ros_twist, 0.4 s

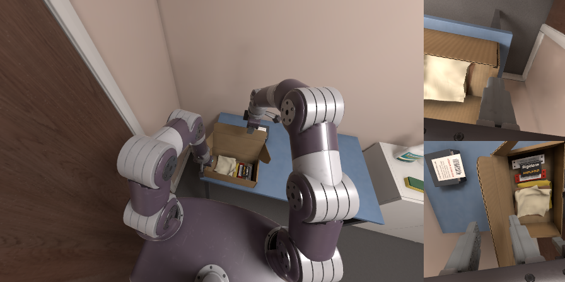R 540 -45 1162, 20 -1 -98, -98 0 -20, 40. L 402 156 927, 18 0 -98, 1 100 0, 0. Base. Camera 12 18 1768, 55 14 -82, 24 -97 0

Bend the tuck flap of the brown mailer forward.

right_twist: {linear: {x: 0.003, y: -0.002, z: -0.001}, angular: {x: 0.00, y: 0.00, z: 0.00}}
right_gripper: {position: 0.040}
left_twist: {linear: {x: 0.002, y: -0.002, z: -0.001}, angular: {x: 0.00, y: 0.00, z: 0.00}}
left_gripper: {position: 0.002}
cmd_vel: {linear: {x: 0.000, y: 0.000}, angular: {z: 0.000}}
